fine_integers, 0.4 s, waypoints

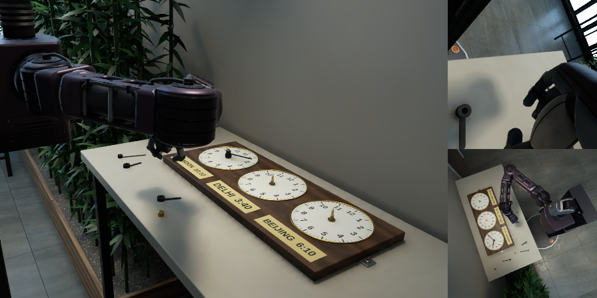R 313 -145 93, 18 3 -98, -50 86 -6, 17, tips 14 18 91, 14 60 91, 6 36 62, -8 34 55, -18 33 50. Base. Camera -82 -966 474, 52 77 -36, 84 -55 3
31304,-14469,9276,-7740,28611,-291,1732,1393,1846,9075,1384,6032,9139,564,3645,6213,-814,3374,5517,-1810,3296,4996,0,0,0

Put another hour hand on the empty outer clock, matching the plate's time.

28574,-15487,5411,-10205,29536,-1,1766,1387,1778,9066,1386,6027,9172,563,3659,6203,-818,3380,5450,-1789,3298,4985,-1,1,0
